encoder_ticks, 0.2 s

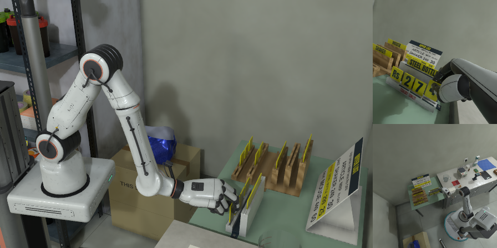R joints 9 27 138 -5 -66 41, 641 28 936, 52 28 -81, 85 -7 52, 0, tips 27 80 166, 30 100 179, 5 90 182, -14 54 84, -30 54 77. Torso joints 573. Base. Camera 678 -1061 1849, -15 87 -48, 99 17 1
2152,2357,3618,1996,1293,2514,0,27,80,166,30,100,179,5,90,182,-14,54,84,-30,54,77,573,0,0,2048

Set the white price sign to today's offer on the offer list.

2145,2371,3619,2031,1268,2508,0,26,85,164,30,94,178,5,85,180,-14,53,84,-30,54,78,573,0,0,2048
